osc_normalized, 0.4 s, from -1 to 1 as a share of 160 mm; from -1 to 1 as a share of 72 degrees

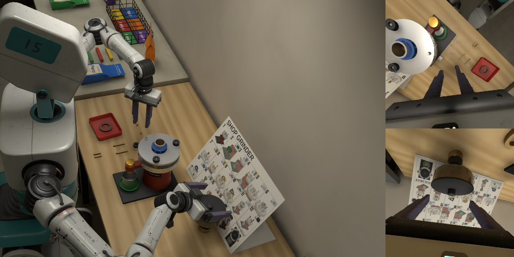R 603 -155 157, 78 34 -53, -40 92 0, 128. L 390 215 202, 0 -1 -100, -85 53 0, 40. Base. Camera 171 -1042 1434, 23 68 -70, 97 -21 12

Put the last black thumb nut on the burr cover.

[0.000, 0.000, 0.000, 0.000, 0.000, 0.000, -0.99, -0.039, 0.279, -0.503, 0.004, 0.000, 0.457, 0.38, 0.000, 0.000, 0.000]
